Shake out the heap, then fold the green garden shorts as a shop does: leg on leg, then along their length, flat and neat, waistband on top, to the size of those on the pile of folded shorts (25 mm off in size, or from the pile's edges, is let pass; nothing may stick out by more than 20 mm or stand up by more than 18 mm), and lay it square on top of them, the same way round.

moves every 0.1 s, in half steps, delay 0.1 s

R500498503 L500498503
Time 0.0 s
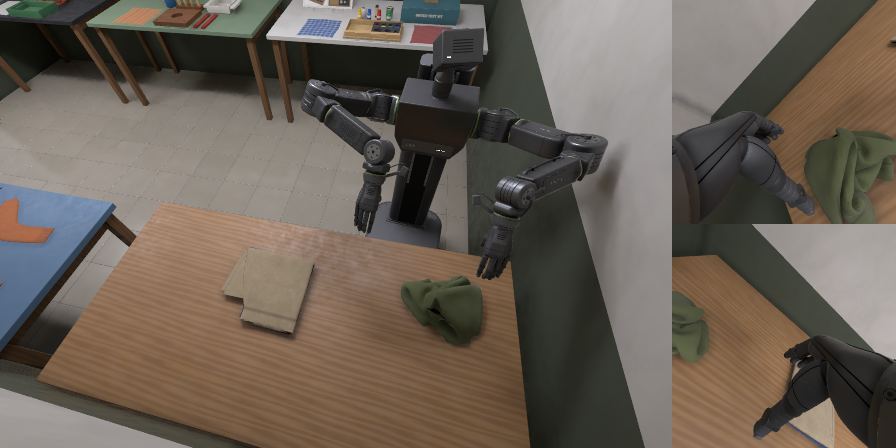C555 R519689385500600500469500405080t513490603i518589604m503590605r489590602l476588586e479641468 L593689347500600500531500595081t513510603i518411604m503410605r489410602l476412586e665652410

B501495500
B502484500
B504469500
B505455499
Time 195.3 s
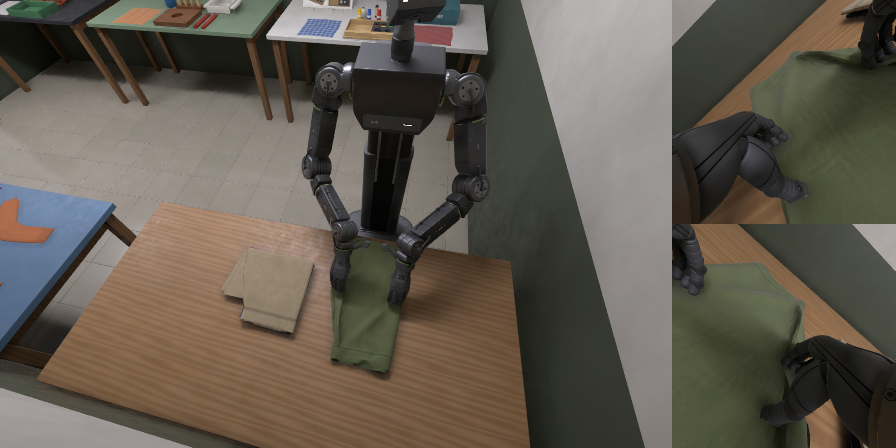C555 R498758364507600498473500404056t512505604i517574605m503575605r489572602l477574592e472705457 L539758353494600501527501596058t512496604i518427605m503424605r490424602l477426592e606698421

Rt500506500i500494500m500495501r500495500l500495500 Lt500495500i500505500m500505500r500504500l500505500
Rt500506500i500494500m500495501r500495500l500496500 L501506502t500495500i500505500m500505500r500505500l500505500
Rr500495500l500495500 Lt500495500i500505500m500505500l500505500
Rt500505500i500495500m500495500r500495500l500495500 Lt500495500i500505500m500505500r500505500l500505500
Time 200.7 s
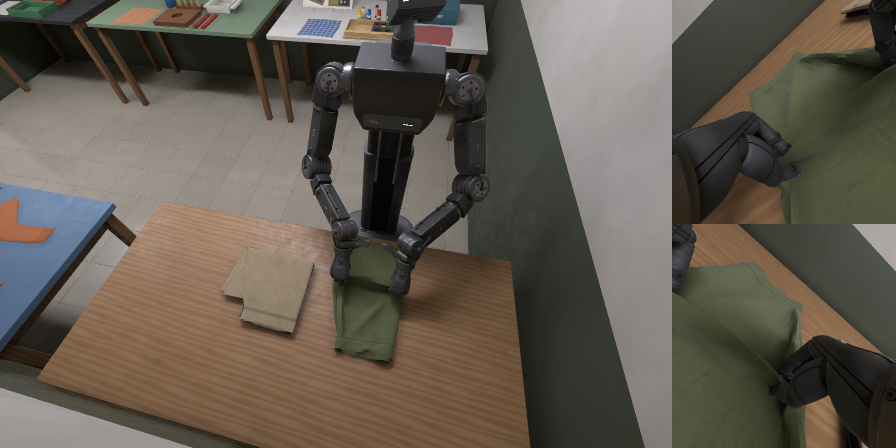C555 R498757364507600498473500404004t514528605i516544606m504546605r490540603l477541592e472705457 L539758353494600502527500596003t514477605i519461605m502462605r489461602l476460592e606698421

R497476503 L501476502
R498468504t502523491m500494498 L500464503
R498460504 L501458504t501473490
R500458503 L500456503
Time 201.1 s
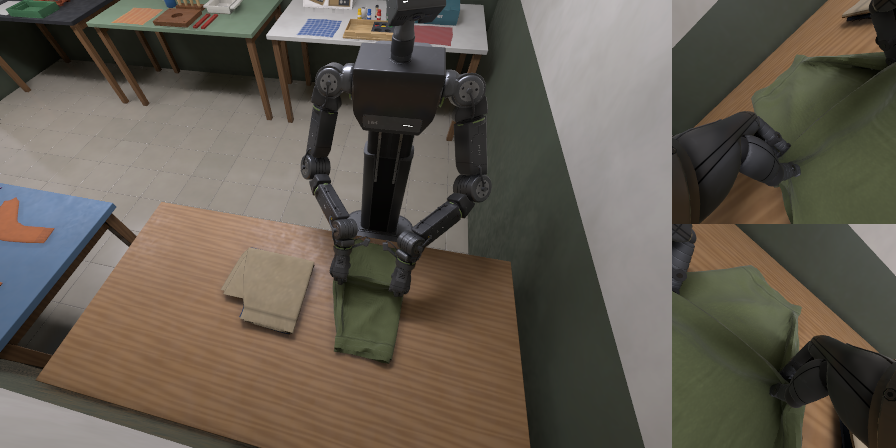C555 R498753364507600498473500404003t514529605i514545606m504544605r490539602l477540592e471705458 L539754353494600502527500596003t514476605i519460605m502461605r489461602l476460592e608698421

R500458503t501523491i503486494 L501456502500500503500
R500460500 L501458502
R501464502 L501462502
R501470502t499524490i494488495m500494497 L500472503
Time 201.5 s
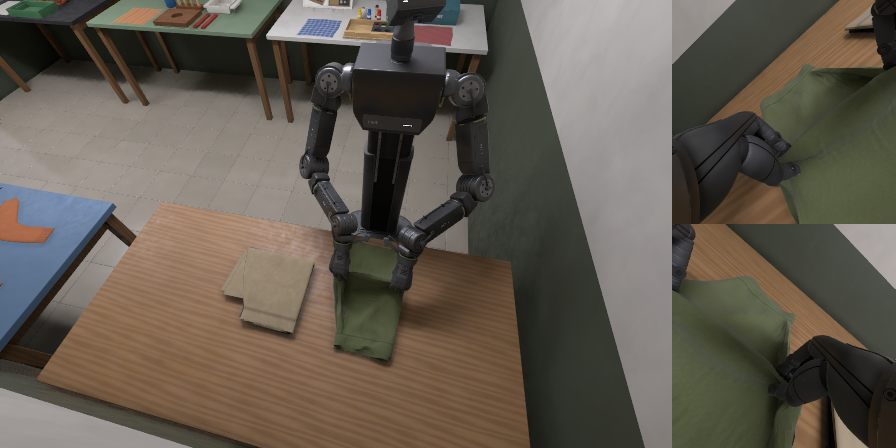C555 R498747364507600498473500404002t516528605i523543606m504544605r490539603l477540592e470705457 L539746353493600502527500596002t514476605i519460605m502461605r489461602l476460592e610696420

R500478503 L500480503
R500488503 L500488503
Ri498485494
hold
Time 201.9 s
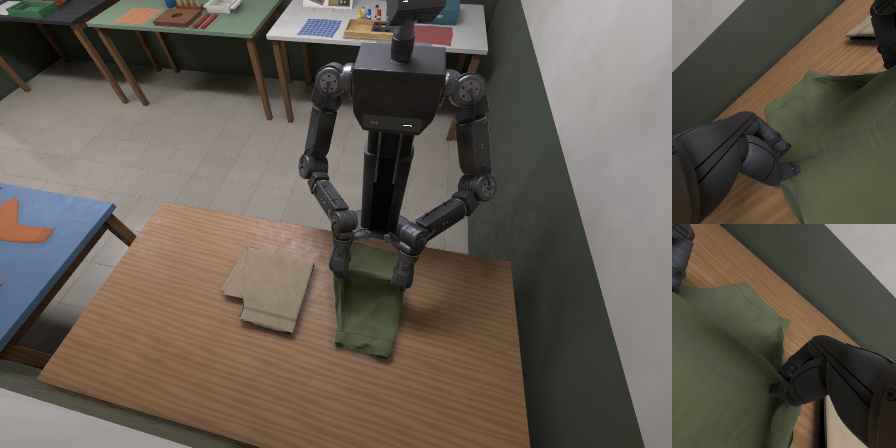C555 R498743364507600498473500404002t514530605i517545606m503544605r490539602l477540592e470704457 L539743353492600502527500596002t514476605i519460605m502461605r489461602l476460592e610696420

hold
Rt500524490m501494497
hold
Rt500525490m501493497
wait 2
Ri497485494
hold
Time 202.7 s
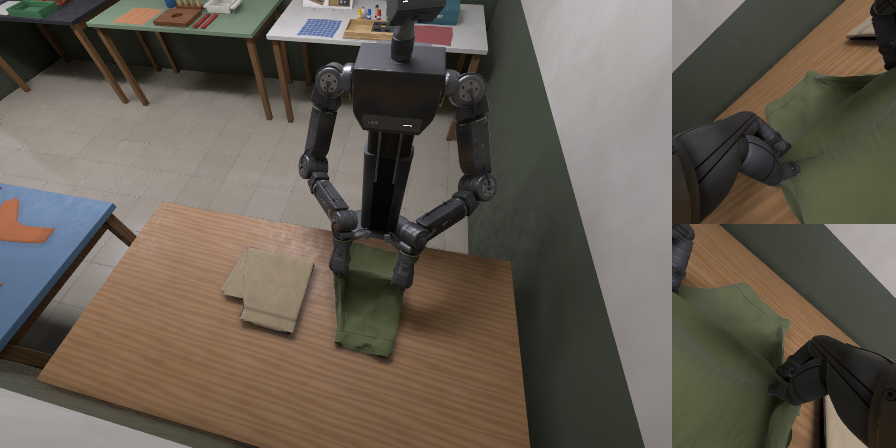C555 R498743364507600498473500404002t515529605i519544606m504544605r490539602l477540592e470704457 L539743353492600502527500596002t514476605i519460605m502461605r489461602l476460592e610696420

hold
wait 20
R498494501 L500492500
R498488501498500501500 L500486500
R499474498497500503500 L499474498497498500500
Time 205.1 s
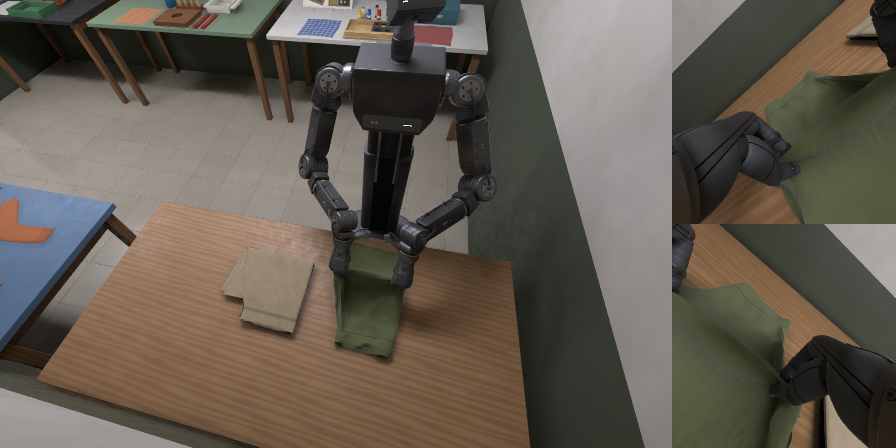C555 R498743364507600498473500404002t514529605i514544606m504543605r490538602l477540592e470704457 L539743353492600502527500596002t514476605i519460605m502461605r489461602l476460592e610696420

R500464497494500502500 L500464497496498501500
R499452496494500502500 L499452496493500501500
R498446494494500502500 L500446494493500501500
R498442494494500502500 L499442493493500501500
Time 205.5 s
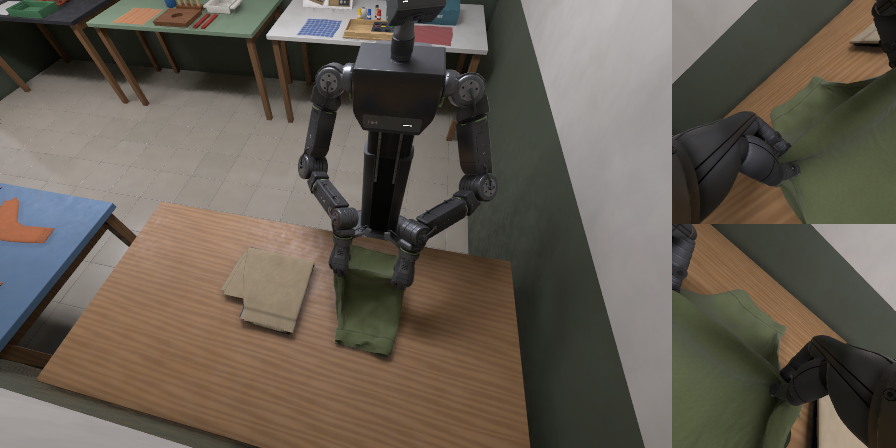C555 R498738364506600496474497404002t514529605i514544606m504543605r490538602l477540592e469704457 L539738352492600500526502596002t514476605i519460605m502461605r489461602l476460592e611695419

R499440493491500502500 L499442493491500502500e508484485
R499440493491500502500 L499442493491500502500
R498440494491500502500 L498440494491500502500
R498442494494500502500e490488482 L499440496493500501500
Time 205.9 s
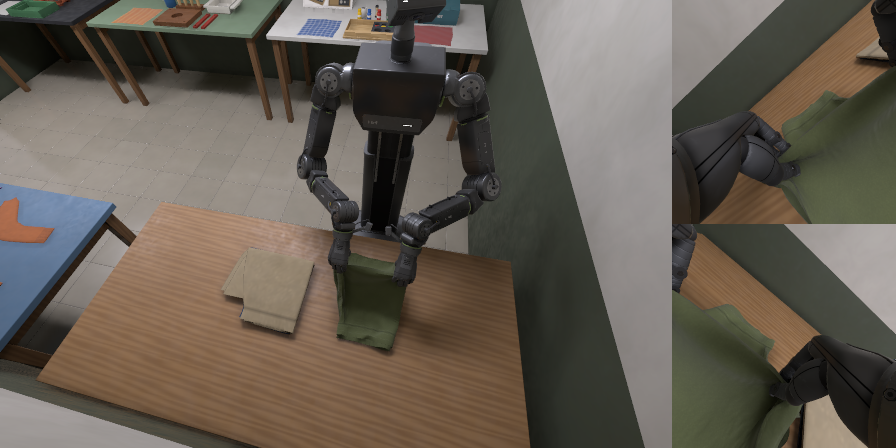C555 R497727362504599491474492404002t514529605i514544606m504543605r490538602l477540592e468703454 L539727350491599494526508596002t514476605i519460605m502461605r489461602l476460592e613692416

R498442494494500502500e490486479 L499440496493500501500
R498446494494500502500 L498444494493500501500
R499452496494500502500 L498450494494500502500
R500462497494500502500e490488485 L500464497496500501500
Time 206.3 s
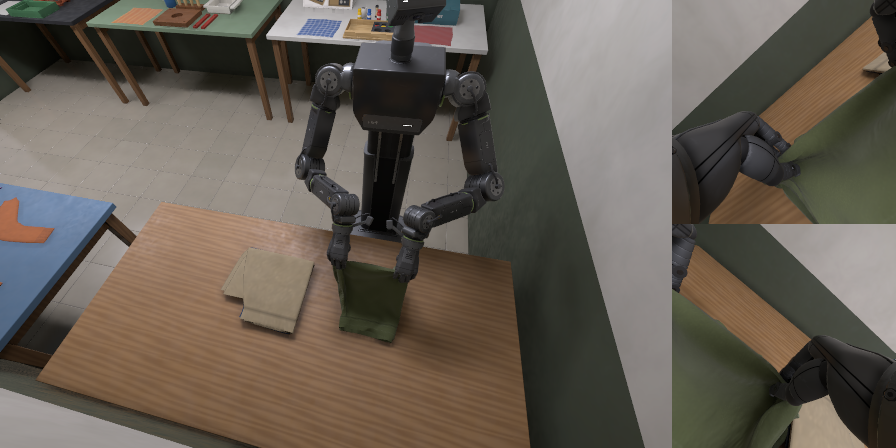C555 R497718360503599487474489404002t514529605i514544606m504543605r490538602l477540592e467701451 L538718349490599490526512596002t514476605i519460605m502461605r489461602l477460592e613690414

R500474500496500501500e485488486 L502474499
R498486501e486490491
hold
L500496503
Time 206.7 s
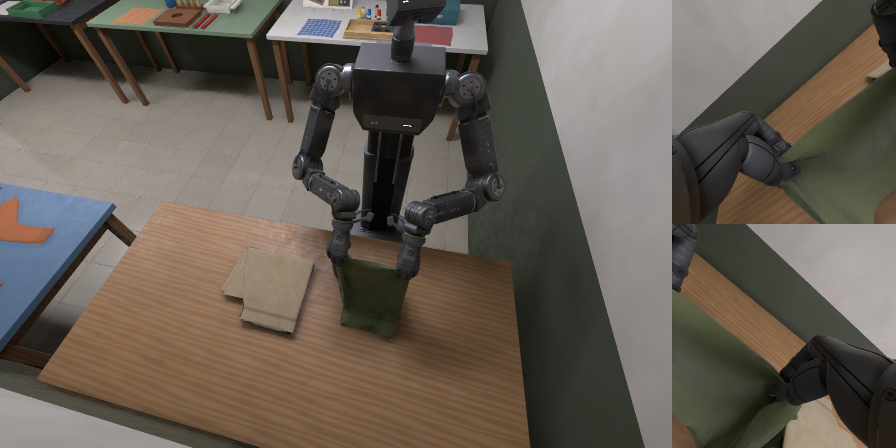C555 R497714360502599485474486404002t514529605i514544606m504543605r490538602l477540592e465699450 L538714348490599489526514596002t514476605i519460605m502461605r489461602l477460592e613690414

hold
hold
hold
hold
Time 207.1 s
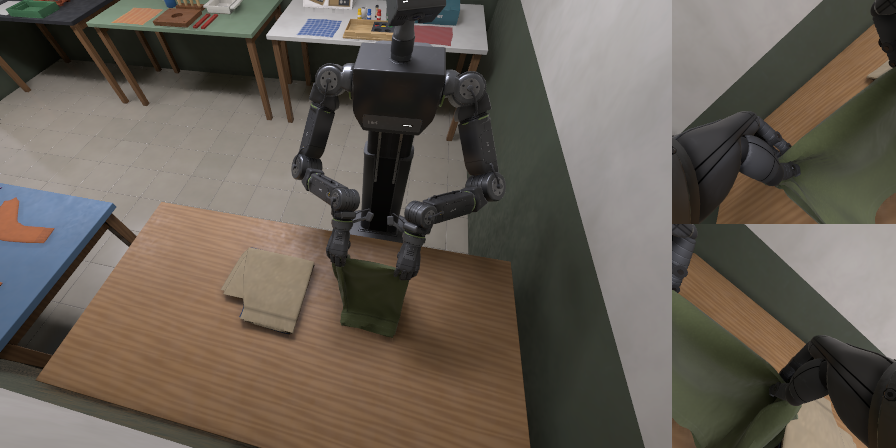C555 R497714360502599485474486404002t514529605i514544606m504543605r490538602l477540592e464699450 L538714348490599489526514596002t514476605i519460605m502461605r489461602l477460592e613690413

hold
hold
hold
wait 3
R503492500e477480486 L501494502
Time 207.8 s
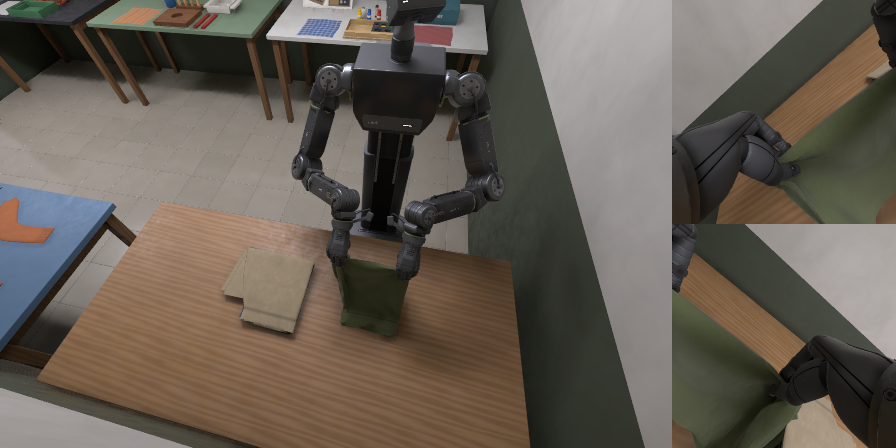C555 R497714360502599485474486404002t514529605i514544606m504543605r490538602l477540592e464699450 L538714348490599489526514596002t514476605i519460605m502461605r489461602l477460592e613690413

R502484499e451460474 L500486500498498501500
R499472496497500500500e432438461 L500474497
R496464495e429426458 L499464496497498500500
R496452493497498500500e435418456 L498452494496500501500
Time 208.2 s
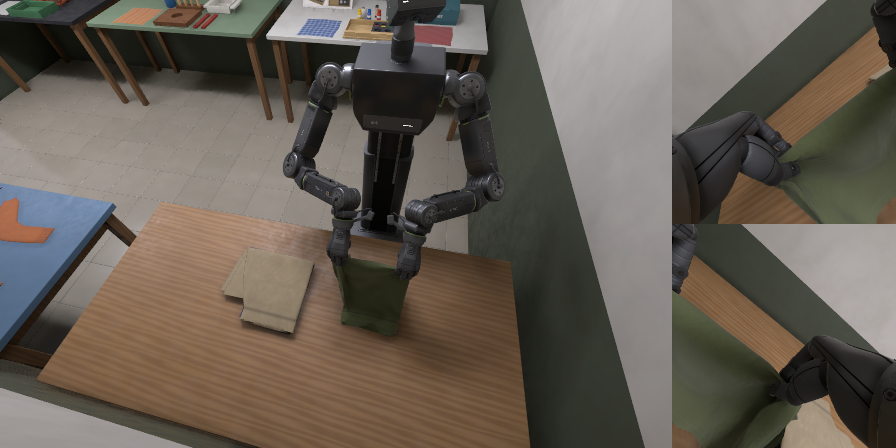C555 R497711359502599484474485405002t514529605i514544606m504543605r490538602l477540592e455691445 L538711347490599488525514596002t514476605i519460605m502461605r489461602l477460592e613689413

R495444491497498500500e443416457 L498444494496500501500
R495440491497498500500e453418461 L499440493496500501500
R495438491497498500500e463424466 L499440493496498501500
R496438490496498501500e471430470 L498438491496498501500e498466473
